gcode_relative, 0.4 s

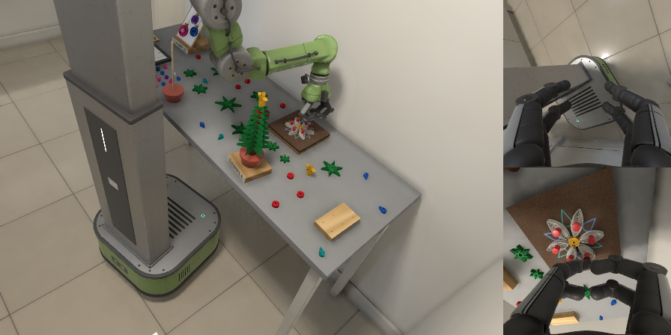R 364 -395 846, -8 -16 -98, 89 -45 0, 0, tips 0 0 147, 18 11 108, -18 11 108, -18 -11 108. L -29 273 600, -33 -26 -91, 54 74 -41, 50, tips 18 33 147, 18 -33 147, -18 -33 147, -18 33 147. Base. Camera -597 -743 1630, 60 34 -73, 61 -78 13

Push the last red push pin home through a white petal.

T1 G91 G1 X-2.7 Y1.3 Z-10.9
T2 G91 G1 X-0.6 Y0.5 Z-0.2 A0.0 B0.0 C0.0 S50.2
